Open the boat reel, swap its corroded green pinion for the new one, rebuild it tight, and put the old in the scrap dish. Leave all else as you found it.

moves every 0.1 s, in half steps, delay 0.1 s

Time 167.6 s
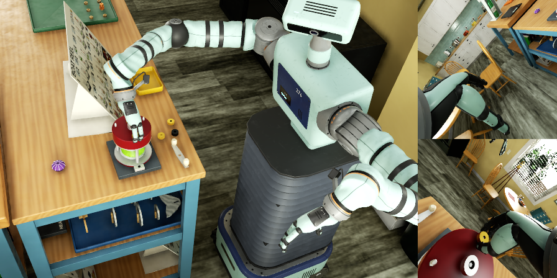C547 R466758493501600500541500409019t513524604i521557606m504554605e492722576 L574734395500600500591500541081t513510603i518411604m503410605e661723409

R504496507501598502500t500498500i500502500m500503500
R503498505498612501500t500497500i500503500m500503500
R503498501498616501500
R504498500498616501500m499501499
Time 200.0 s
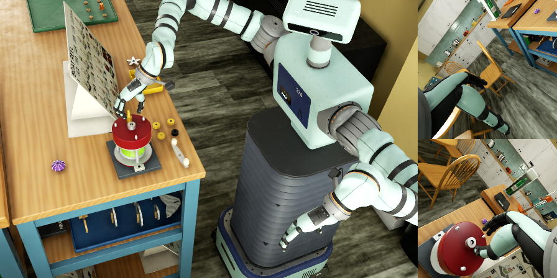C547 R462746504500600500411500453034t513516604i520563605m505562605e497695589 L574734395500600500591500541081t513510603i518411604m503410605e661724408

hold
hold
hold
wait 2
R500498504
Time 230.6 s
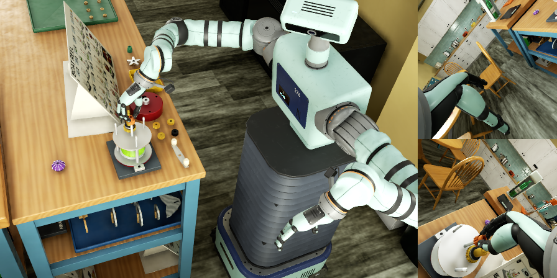C547 R462752504500600500414500449007t512529604i519549605m506549605e492729587 L571734396500600500592500540081t513510603i518411604m503410605e658724408

R499504503
R500502504
hold
hold
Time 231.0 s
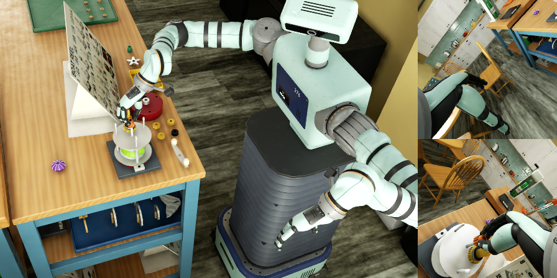C547 R462753504500600500414500449007t512529604i519549605m506549605e492730587 L571734396500600500592500540081t513510603i518411604m503410605e658724408

hold
R502512504t502517494m499492497
R502526504e504526498
R501532502
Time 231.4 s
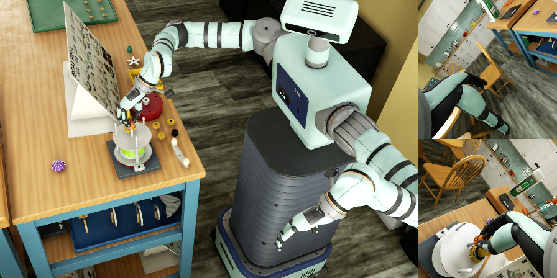C547 R462756504500600500414500449007t512529604i519548605m505549605e493732588 L571734396500600500592500540081t513510603i518411604m503410605e658724408

R501532502
R501530502t502516494i499491496m500495497
R501524502
R500512504t502514495i499492497m500495498
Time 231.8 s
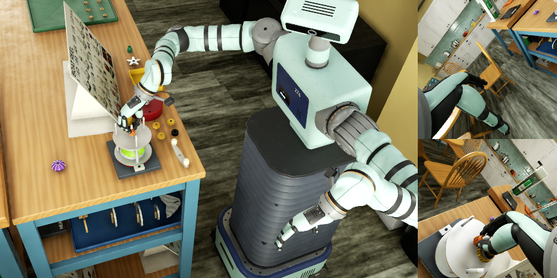C547 R462763504500600500414500449007t512528604i520548605m505548605e493737588 L571734396500600500592500540081t513510603i518411604m503410605e658724408

Rt502516494
R501498502t503518493i498491496m499494497
Rm499493497
hold
hold
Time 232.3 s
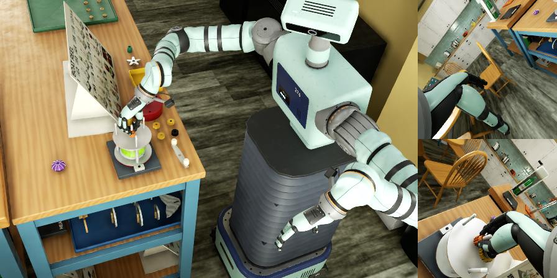C547 R462764504500600500414500449006t512529604i520548605m504548605e494737588 L572734396500600500592500540081t513510603i518411604m503410605e658724408

R499498503500502500500t501509498i499495499m500497499
Rt500501500i500500501m501500500
Rt500499500i500501500m500501500
R502494504t500499499i500502499m500502500
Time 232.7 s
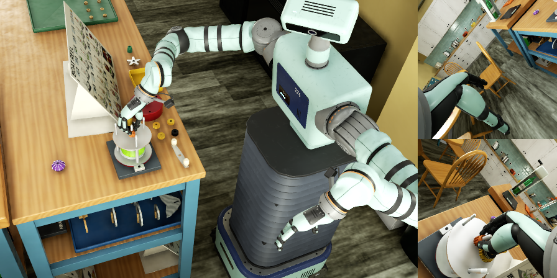C547 R462764504500600500414500449008t512528604i520548605m505548605e493737588 L572734396500600500592500540081t513510603i518411604m503410605e658724408

R502468504t500499499i500502499m500503500
R502434504500498500500t500498500i500503500m500503500
R502406508t501494500i500507500m500507500
R504398521t501497500i500505500m500504500
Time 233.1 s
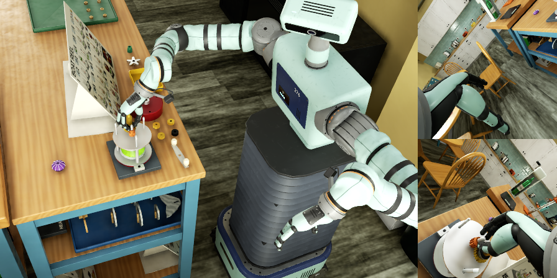C547 R462754504500600500414500449014t512525604i520551605m505552605e492730587 L571734396500600500592500540081t513510603i518411604m503410605e658724408

R506426560t501493500i500509500m501509500
R510464598499502498500t500494501i500507501m501508501
R511488621
R511498625500502500500t500497500i500503500
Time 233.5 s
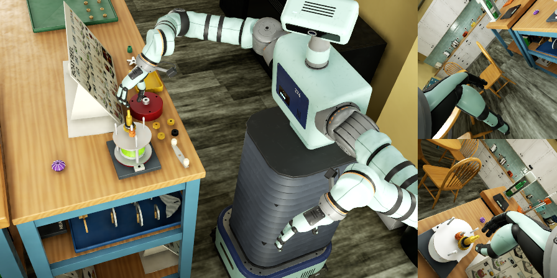C547 R463741519500600500414500449030t512518605i520561605m505561605e496723604 L571734395500600501592500540081t513510603i518411604m503410605e658724408

R512510622m500501500e549502608
R513524617502502499500
R511550604
R509572588501502497500
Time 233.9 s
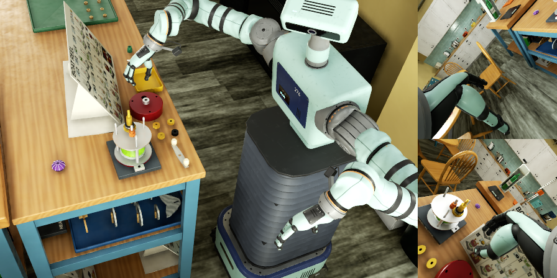C547 R466745545499600499413499451034t512516604i520562605m506563605e509723628 L571734396500600500592500540081t513510603i518411604m503410605e659724408

R506582564501504497500
R506584542
R504576529
R504562525
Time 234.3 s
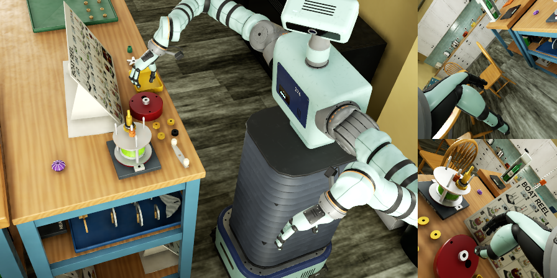C547 R467764557501600500412500452034t512516604i520563605m506563605e518726638 L571734396500600500592500540081t513510603i518411604m503410605e658724408

R504546521
R503532514501502502500
R502516508
hold
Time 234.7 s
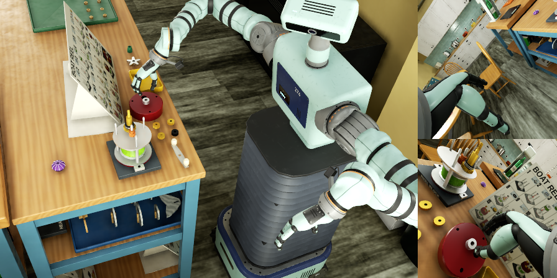C547 R468773561500600500412500452034t512516604i520563605m506563605e520728640 L571734396500600500592500540081t513510603i518411604m503410605e658724408

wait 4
R503498501
hold
hold
R502496499
hold
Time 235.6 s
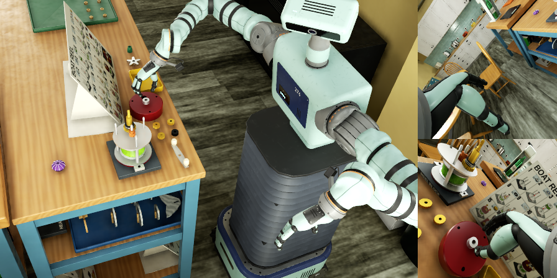C547 R468774561500600500412500453034t512516604i520563605m506563605e520729639 L571734396500600500592500540081t513510603i518411604m503410605e658724408

hold
R503518501500504500500
R503538501500508500500
R501540502500506500500
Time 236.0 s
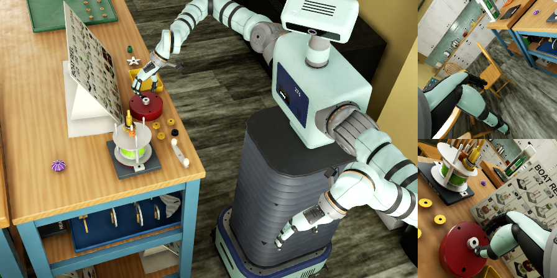C547 R468777561500600500411500455034t512516604i520563605m506563605e520732639 L571734396500600500592500540081t513510603i518411604m503410605e658724408

R501532502t500503500i500498500m500497500
R503520501t500508500i500492500m500491500
R503510501t500512500i500489500m500488500
Rt500504500i500496500m500497499
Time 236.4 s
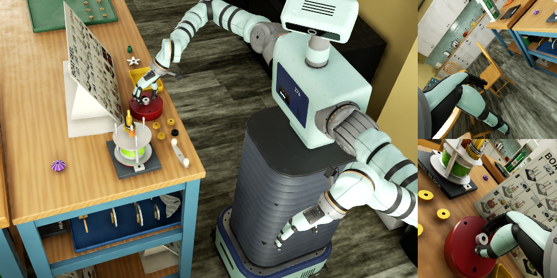C547 R468784561500600500410500456025t512521604i520558605m506558606e520735639 L571734396500600500592500540081t513510603i518411604m503410605e658724408

Rt501505499i499499500m500498499
R501498502t502512496i499497499m499495497
Rt502519493i499492497m499491496
Ri499492497
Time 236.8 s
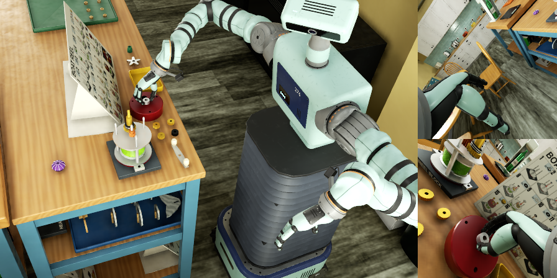C547 R468784561500600500410500456017t513525604i520555605m505555605e520735639 L571734396500600500592500540081t513510603i518411604m503410605e658724408

Rt501512497i499493498m500492498
Rt501511497
hold
R503492501
R503470501
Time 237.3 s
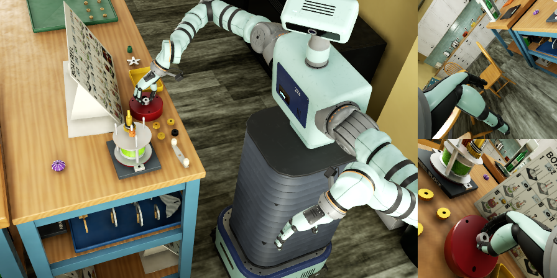C547 R468784561500600500410500456017t513525604i520555605m505554605e520735639 L571734396500600500592500540081t513510603i518411604m503410605e658724408

R500444500
R501430493t500514496m500493497
R501426484t501516495i499492498m500492497
R500430473t501518493i499491497m500491496
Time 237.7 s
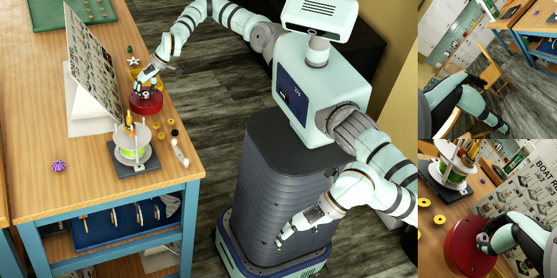C547 R468772560500600500410500456016t513525604i520555605m505554605e518728638 L571734396500600500592500540081t513510603i518411604m503410605e658724408

R499434467t501519493
R498436465t501520493i498490497m499489496
R497434463498498501500
R499434462
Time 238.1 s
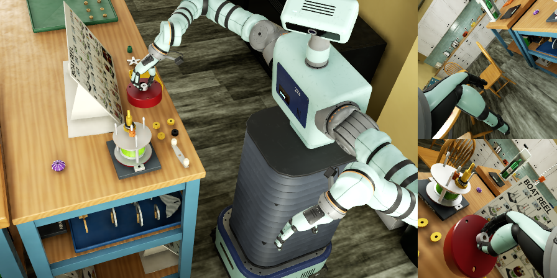C547 R467758552500600500410500456016t512526604i520554605m505554605e511725631 L571734396500600500592500540081t513510603i518411604m503410605e658724408

R499436464500498500500
R499436462
R499438460e466488452
R498442456
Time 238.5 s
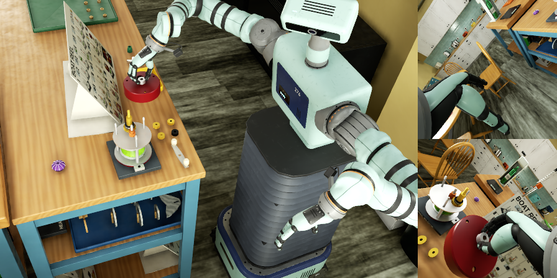C547 R466744543500600500411500455016t512526604i519554605m505554605e504722622 L571734396500600500592500540081t513510603i518411604m503410605e658724408

R497446452
R498454445498498501500
R498464440
R496474437
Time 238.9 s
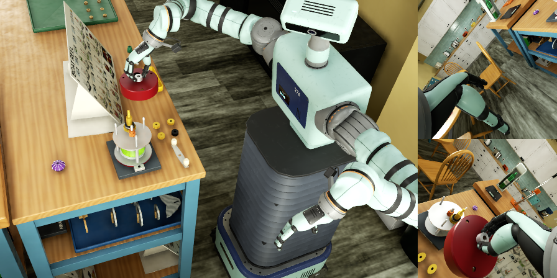C547 R465734531500600500411500454016t512526604i519554605m505554605e497717609 L571734396500600500592500540081t513510603i518411604m503410605e658724408

R495484433500498500500
R495492430
R496496432
R496498437
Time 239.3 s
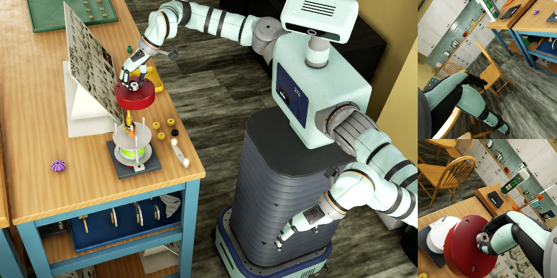C547 R464731515501600501412501453016t512526604i519554605m505554605e493716593 L571734396500600500592500540081t513510603i518411604m503410605e658724408

R497500443e491510439
R499510462
R499518485
R502514499
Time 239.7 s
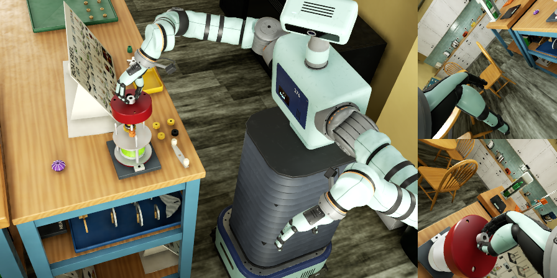C547 R463733504501600501412501453016t512526604i519554605m505554605e492718584 L571734395500600500592500540081t513510603i518411604m503410605e658724408

hold
R502498504
hold
hold
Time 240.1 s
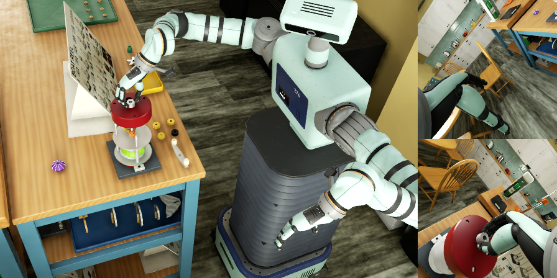C547 R463735504500600500412500453016t512526604i519554605m505554605e492719584 L571734396500600500592500540081t513510603i518411604m503410605e658724408

hold
hold
Rt500519493i499489497
hold
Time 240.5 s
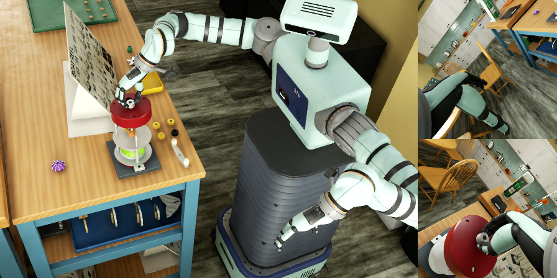C547 R463735504501600500412501453016t512526604i519554605m505554605e492719584 L571734396500600500592500540081t513510603i518411604m503410605e658724408

R502496504
R503496505
hold
hold
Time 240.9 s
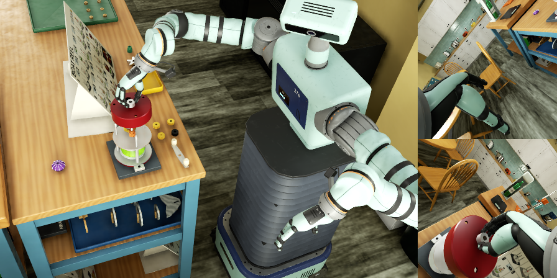C547 R463735504500600500412501453015t510526604i520554605m505554606e492719585 L571734396500600500592500540081t513510603i518411604m503410605e658724408

hold
R503520501500498504500
R502544499501498506500
R502554499
R503552501
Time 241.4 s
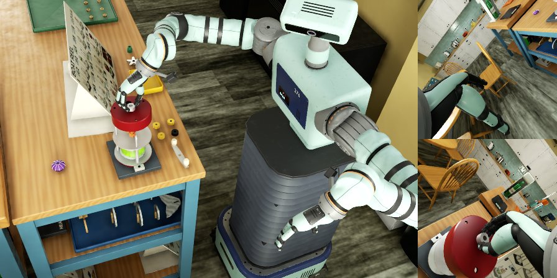C547 R463740504498600501412499453015t510526604i520554605m505554606e492722585 L571734396500600500592500540081t513510603i518411604m503410605e658724408

R503544501t503519493m500489495
R501532502
R502514504
hold
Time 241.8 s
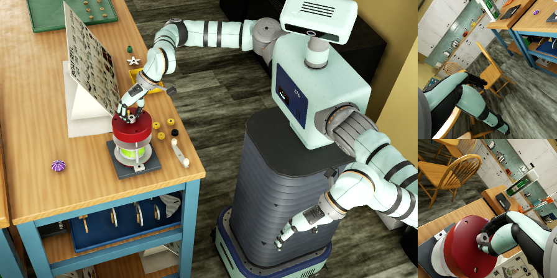C547 R463751504498600501412498453015t511526604i520554605m505554606e492728586 L571734396500600500592500540081t513510603i518411604m503410605e658724408

R502496504
hold
hold
R501498502
R501502502
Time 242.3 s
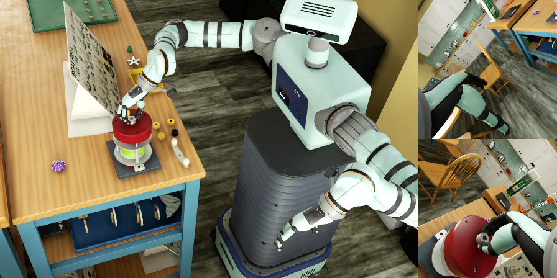C547 R463752504498600501412498453015t511526604i520554605m505554605e492729586 L571734396500600500592500540081t513510603i518411604m503410605e658724408

R501502502
R502500504
R502500504
R500498504
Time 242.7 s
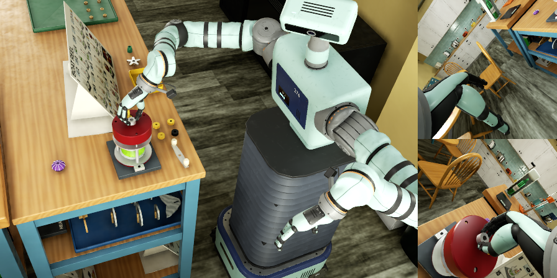C547 R463753504498600501412498452015t511526604i520554605m505554605e492730587 L571734396500600500592500540081t513510603i518411604m503410605e658724408

R499498507
hold
R501498506
hold
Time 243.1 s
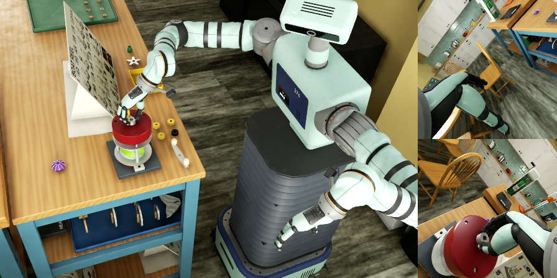C547 R463753504498600501412498452015t511526604i520554605m505554605e492730587 L571734396500600500592500540081t513510603i518411604m503410605e658724408

R502498504
R501500502
R501502502t504519493
R503504501
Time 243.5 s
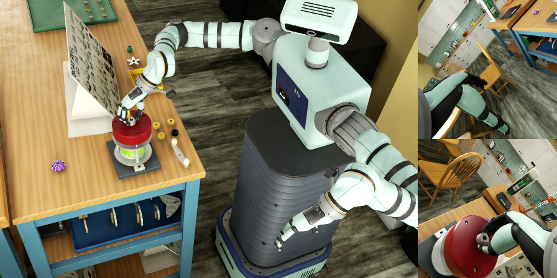C547 R463754504498600501412498452015t511526604i520554605m505554605e492730587 L571734396500600500592500540081t513510603i518411604m503410605e658724408

R503504501
R502506504
R502508504
R502508504
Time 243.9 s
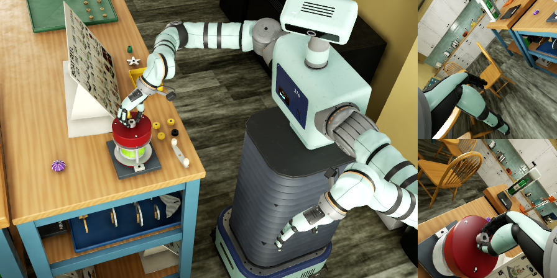C547 R463756504498600501412498452016t512526604i520554605m505554605e492731587 L571734396500600500592500540081t513510603i518411604m503410605e658724408

R502506504
R502506504
R502504504
hold
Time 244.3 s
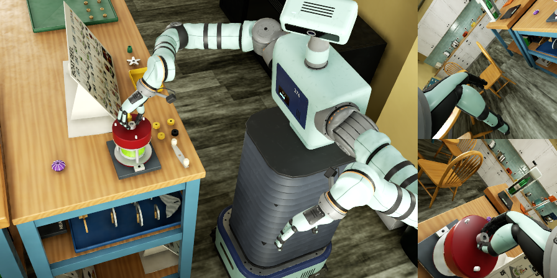C547 R463758504498600501412498452015t512526604i520554605m505554605e492733588 L571734396500600500592500540081t513510603i518411604m503410605e658724408

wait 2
Rt501510497i499494498m500495498
R502498504500502500500t500499500i500499500m500499500
Ri500501500m500501500
R502492504t500498500i500502500m500501500
R502468504t500498500i500502500m500502500
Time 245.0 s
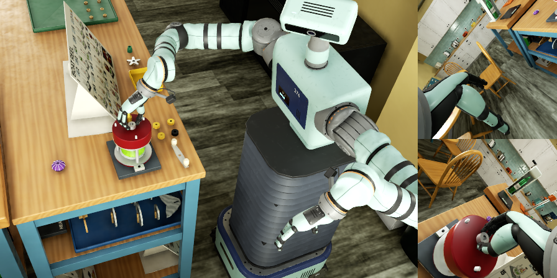C547 R463758504498600501412499453019t512524604i520556606m505556606e492732587 L571734396500600500592500540081t513510603i518411604m503410605e658724408

R503440505500496500500t500498500i500502500m500502500
R509424522500490500500t501494500i500505500m500506499
R519424546500482500500
R532456576500470500500e515496576
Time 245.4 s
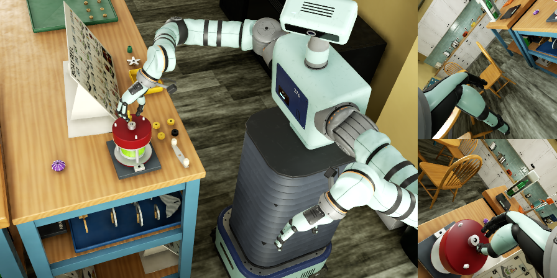C547 R464745507498600501414499448027t512520604i520559606m505559605e492724592 L571734395500600500592500540081t513510603i518411604m503410605e658724408

R541498596499458498500
R536542592501454497500
R530576575501452497500
R523594558501454497500
